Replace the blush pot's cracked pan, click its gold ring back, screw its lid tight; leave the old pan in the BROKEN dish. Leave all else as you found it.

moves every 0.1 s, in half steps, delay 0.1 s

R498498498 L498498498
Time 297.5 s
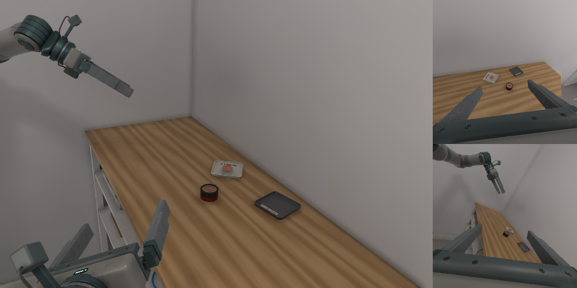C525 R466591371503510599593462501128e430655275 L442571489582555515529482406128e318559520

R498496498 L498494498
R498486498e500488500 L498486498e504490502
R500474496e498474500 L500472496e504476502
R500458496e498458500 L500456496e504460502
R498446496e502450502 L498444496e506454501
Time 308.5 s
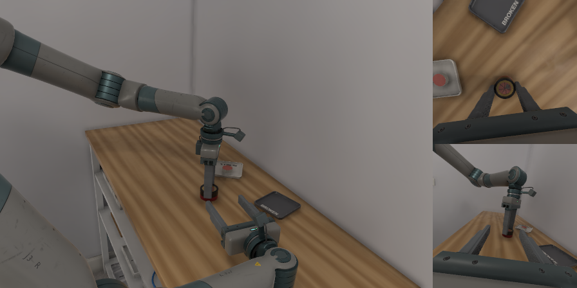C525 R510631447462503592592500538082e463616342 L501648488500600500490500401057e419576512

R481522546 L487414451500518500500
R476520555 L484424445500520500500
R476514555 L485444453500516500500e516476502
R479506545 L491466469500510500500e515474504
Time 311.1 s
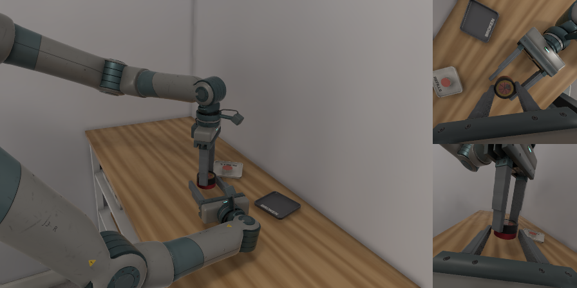C525 R496637482462503592592500538076e458613367 L498632477500600500477500403057e422568515

R498498496500500500460
R498498498500500500460
R498498498500500500490
R498498498500500500490
R498498496500500500490
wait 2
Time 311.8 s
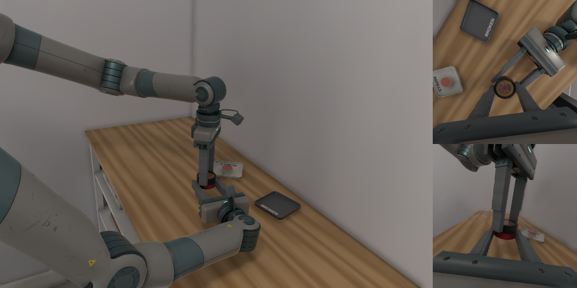C525 R496637482462503592592500538057e458613366 L498632477500600500477500403057e422568515

hold
L498496498500500500500
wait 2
R500498498500506500500 L500496498500456500500
R502498500500512500500 L500496498500412500500
R502500500500518500500 L500498498500378500500
R502500498500520500500 L498498498502370500500
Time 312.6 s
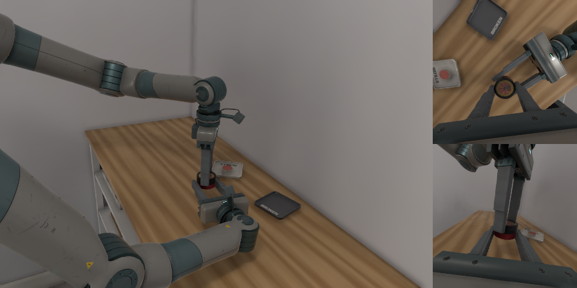C525 R496637482464504593593500536057e457614365 L498632477500600500499500400057e422569514

R500500498500518500500 L498498498502368500500
R502498498500518500500 L498496498502368500500
R502498500500518500500 L500496500502368500500
R502500498500518500500 L498498500502368500500
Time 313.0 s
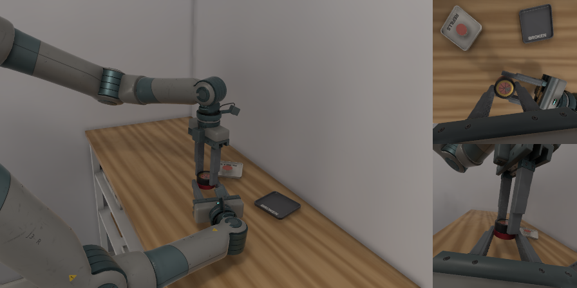C525 R497637482475504597597500525057e449619362 L498632477500600500571500430057e421575511

R502500498500518500500 L498496500502368500500
R502500498502518500500 L498496498502368500500
R502500498500518500500 L498496498502368500500
R502500498500518500500 L498496498502368500500e500542460
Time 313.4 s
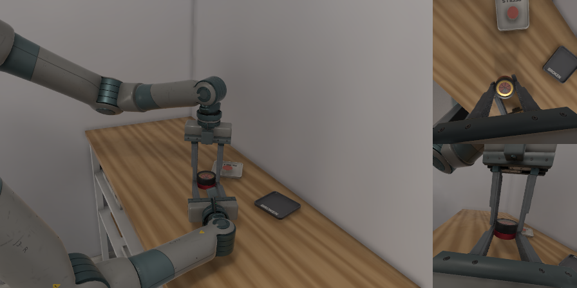C525 R497637482486504599599500514057e442622360 L498632477500600500600500504057e420581507

R502500498500518500500 L498496498502368500500
R504500498500518500500 L498496498502368500500
R504502498500518500500 L498496498500368500500
R504502498500518500500 L498496498500368500500
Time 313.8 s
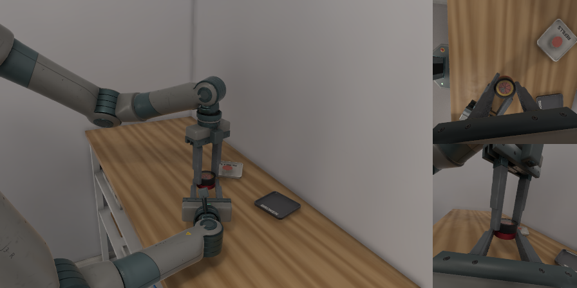C525 R498637482497503600600500503057e436624360 L498632477500600500566500575057e420589500

R504502496500520500500 L498498498500368500500e504528459
R504500496500520500500 L498496498500370500500e503516474
R504502498500520500500 L498496498500370500500e503506490
R504500498500518500500e472504501 L498494498502368500500e504500498
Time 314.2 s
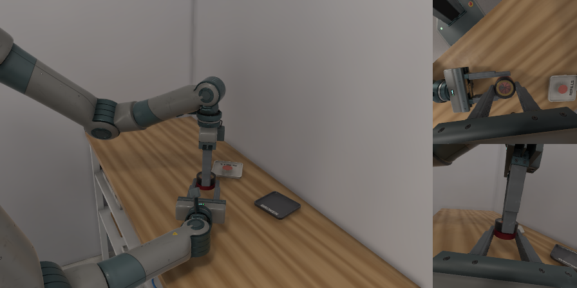C525 R498638482508504600600500492057e428626359 L498632477500600500491500600057e420594493

R504500498500518500500 L498496498500368500500e504498500
R504500498500518500500e481504494 L500494498500368500500e502496500
R504502496500518500500e483504492 L498496498500368500500e502496502
R504500496500518500500e485504492 L498494496500368500500e502496502
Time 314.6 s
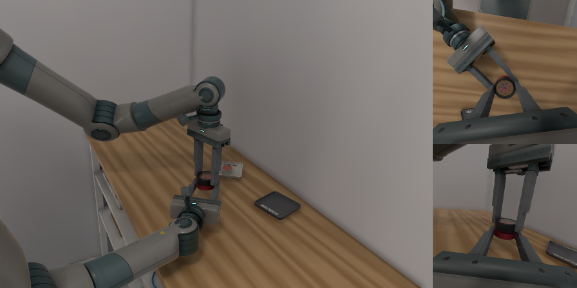C525 R499638482519504598598500481057e423627359 L498632477500600500422500562057e420595492

R504500496500518500500e483502494 L498494496500368500500e502498502
R504500498500518500500e483502496 L498494498500370500500e502498500
R504502498500518500500e484502498 L500494498502370500500e502498500
R504502498500518500500e486502500 L500494498502376500500e502496500
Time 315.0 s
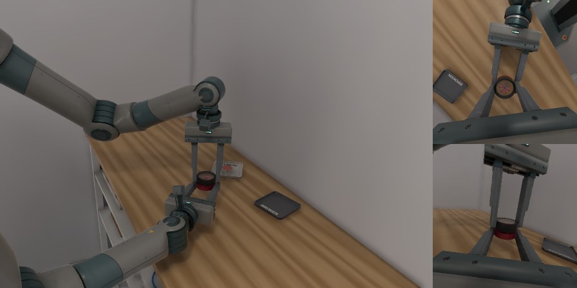C525 R499638482530504595595500470057e419628357 L498632477500600500401500486057e420595492

L498494498500412500500
L498494498
hold
hold
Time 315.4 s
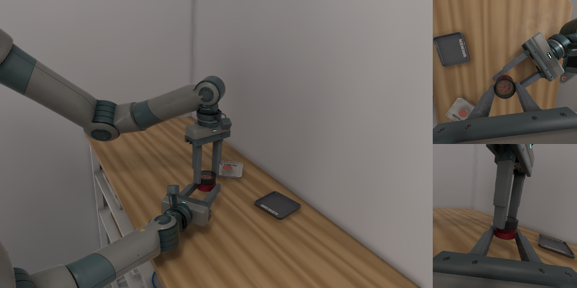C525 R500639482538504593593500462057e417628357 L498632477500600500424500435057e420595492

hold
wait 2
L498480498500498500500e505478524
L496462504500504500500e505458548
L487460530500536498500e492430591
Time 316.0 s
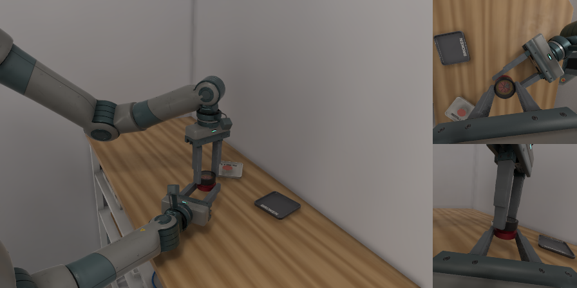C525 R500639482537504593593500463057e417628357 L498631477500600500425500434057e420594493

L473476553500572500500e473406624
L462490574498600500500e457388639
L455496583496610502500e448402618
L455500585496614502500e445428590
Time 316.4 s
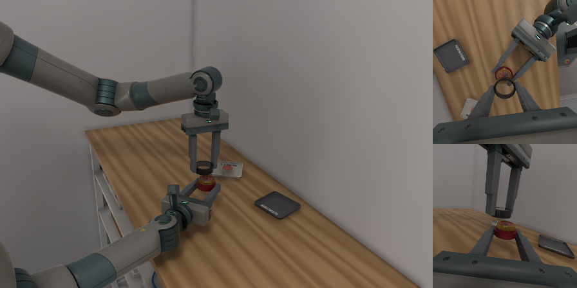C525 R500639482537504593593500463057e417628357 L495627485501600502407501463057e417579512

L458506581498612500500
L465522568500596500500
L472542553500574500500
L482576534500544502500
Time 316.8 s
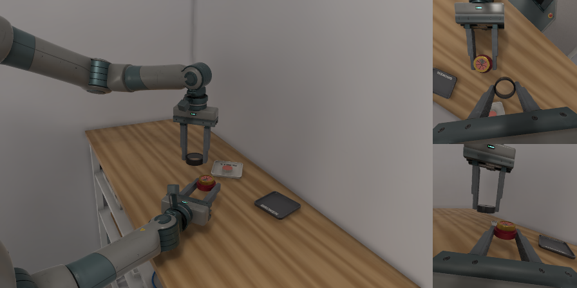C525 R500638482537504593593500463057e417628357 L488628500500600499404501529057e407569525

L490598517502520500500
L494602505
L498588498
L500564498
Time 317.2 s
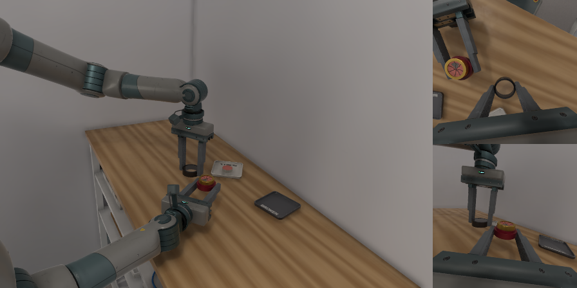C525 R500639482537504593593500463057e417628357 L485644505499600500412500547057e403574525

L498544498
L498522498
hold
L500500498
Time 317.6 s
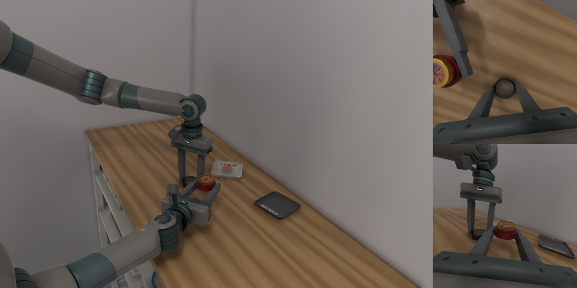C525 R500638482537504593593500463057e417628357 L485653505500600500412500547057e402578522

L500498498500500500500
hold
L500500498500500500516
hold
hold
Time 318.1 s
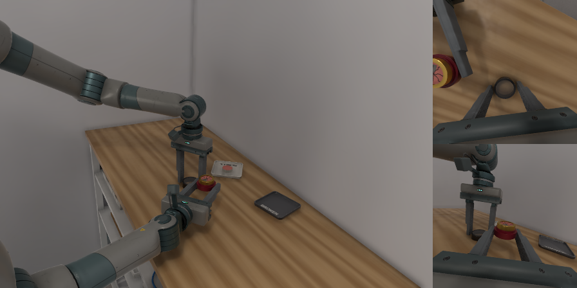C525 R500639482537504593593500463057e417628357 L485654505500600500412500547073e402578522

L498496496
L498492496
L498476498
L500452498
L500420498
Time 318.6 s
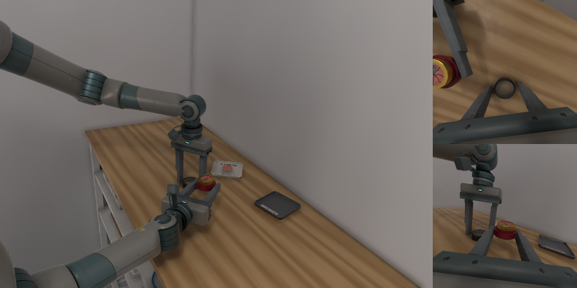C525 R500638482537504593593500463057e417628357 L485653504500600500412500547073e402578523

L500396496500502500500
L504392485500506500500
L511402473500518500493
L519430454500550502500
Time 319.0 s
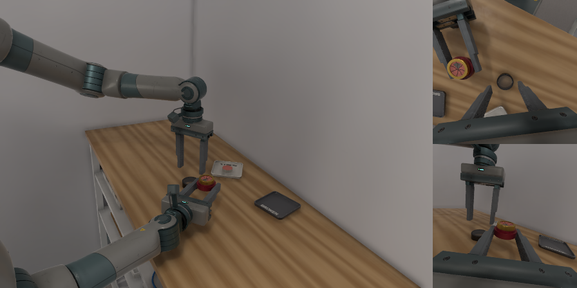C525 R500638482537504593593500463057e417628357 L485637504501600500412501548073e403573526

L528456439500582502492
L534478424500604502500
L537490416500612500500
L539496411500612500500
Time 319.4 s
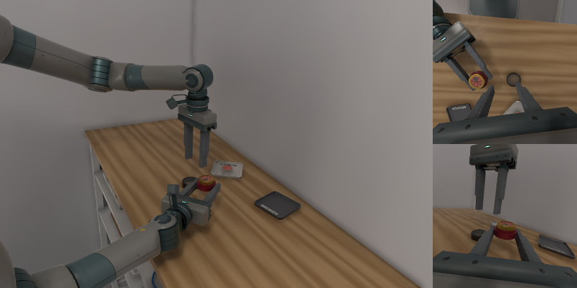C525 R500639482537504593593500462057e417628357 L490628495500600500439500580060e411568524

L537498416500606500500
L529506431500586500500
L521514451500560500500
L509526473500532500500e516502484
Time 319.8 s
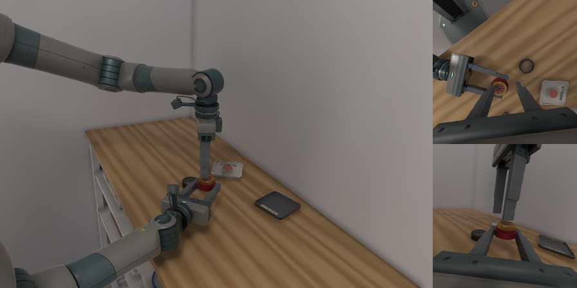C525 R500638482537504593593500463057e417628357 L497628480500600500499500600060e421566518

L503528488
L500520496500504498500
L498510498500500498460
L500502498500500500460
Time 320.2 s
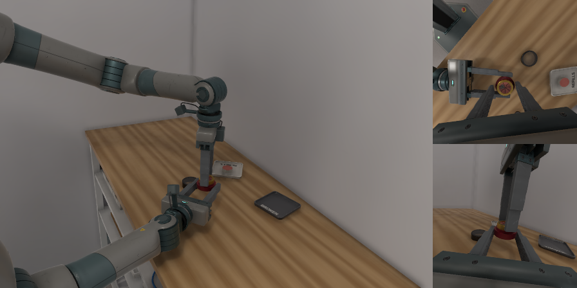C525 R500638482537504593593500463057e417628357 L498633477500600500514500599060e422566516

L500498498500500500460
L500498498500500500490
L498498498500500500490
L498498498500500500490
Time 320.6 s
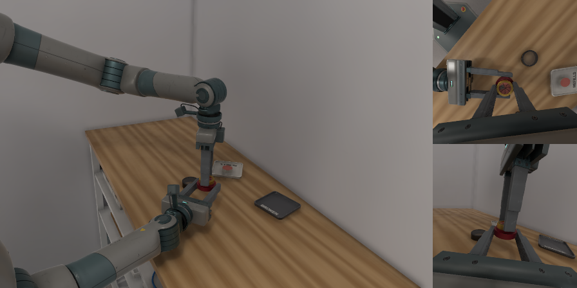C525 R500639482537504593593500463057e417628357 L498633477500600500514500599045e422567516

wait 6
L500498496
hold
hold
L500488496
L500478498
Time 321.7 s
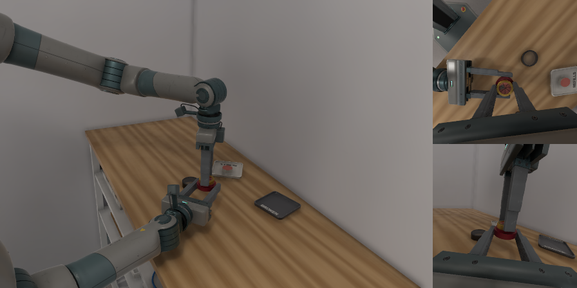C525 R500639482537504593593500462057e417628357 L498633477500600500514500599045e422567515

L500468498
L498462498498502500500
L488468501500510500500
L475476507500524500500
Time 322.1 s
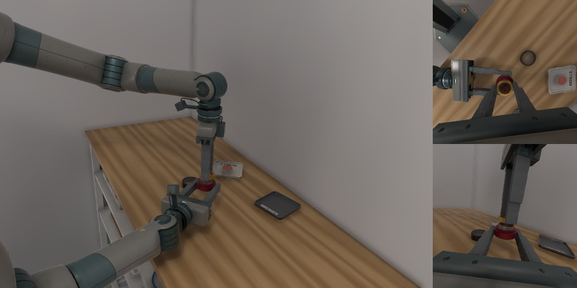C525 R500638482537504593593500463057e417628357 L498628477500600500515500599045e423565516

L452486519500552500500
L429492532500576500500
L414498539500596500500
L404498540500604502500
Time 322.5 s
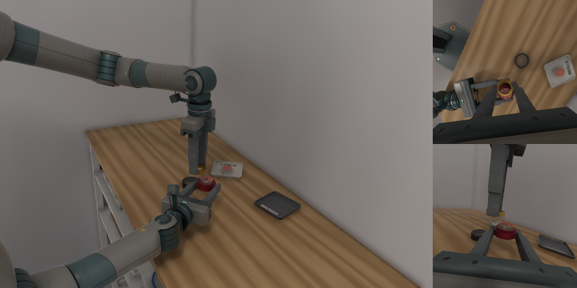C525 R500639482537504593593500463057e417628357 L489626481501600500547500588045e417563522

L402498541500608502500
L404498540500608502500
L408502540500608502500e417470551
L413512535500604502500e420472545
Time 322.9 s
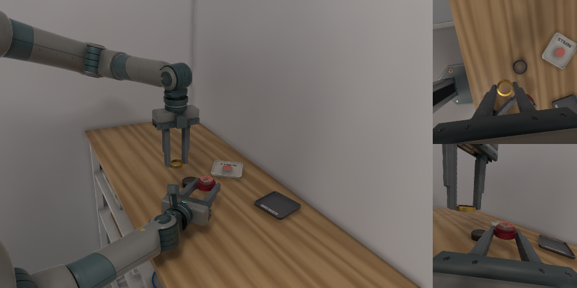C525 R500638482537504593593500463057e417628357 L472626489500600500591500541045e402559533

L429532530500584502500
L446558522500558500500
L467586512500530500500
L484602504
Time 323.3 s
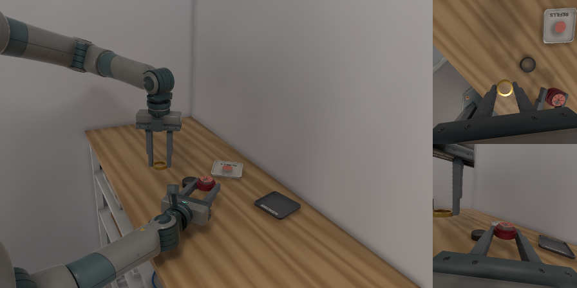C525 R500638482537504593593500463057e417628357 L460633495500600500600500495045e390556539

L494598501500504500500
L498580498
L500558496
L500538496
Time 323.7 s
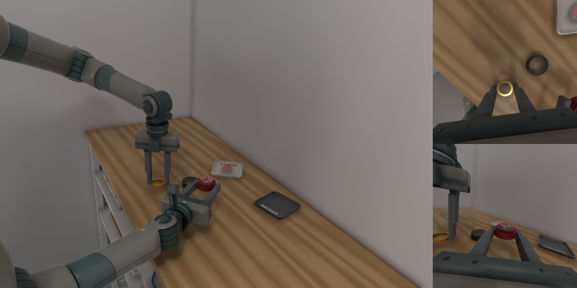C525 R500639482537504593593500463057e417628357 L459650495499600500600501491045e388564537

L500520498
hold
hold
hold
L498498498500500500515
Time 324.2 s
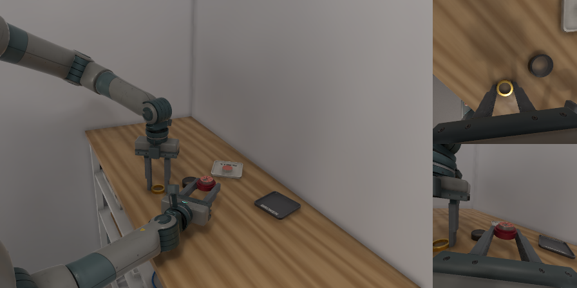C525 R500638482537504593593500463057e417628357 L459654495500600500600500491045e387566535

hold
hold
hold
L500488496
